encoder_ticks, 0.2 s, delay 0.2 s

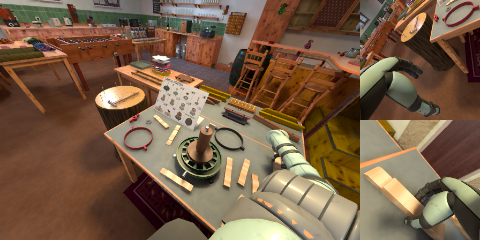R joints -17 52 36 63 61 -117 150, 46 -754 17, 0 -1 -100, -93 -37 1, 37, tips 13 13 105, 20 63 106, 5 63 105. L joints 87 91 -90 109 103 -41 19, 501 322 222, 0 0 -100, -87 49 0, 66, tips 13 0 104, 20 -78 106, 5 -79 105. Torso joints 249. Base. Head -36 36. Camera 114 -41 625, 58 -48 -66, -58 -81 7
1850,2640,2456,2765,2745,717,3754,37,13,13,105,20,63,106,5,63,105,3037,3078,1022,3287,3224,1580,2267,66,13,0,104,20,-78,106,5,-79,105,249,0,0,2048,1639,2459

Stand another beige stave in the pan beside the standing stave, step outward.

1855,2638,2448,2753,2735,735,3746,14,13,20,105,20,54,106,5,55,105,3037,3078,1022,3288,3222,1579,2270,66,13,1,105,20,-79,106,5,-78,105,249,0,0,2048,1639,2459
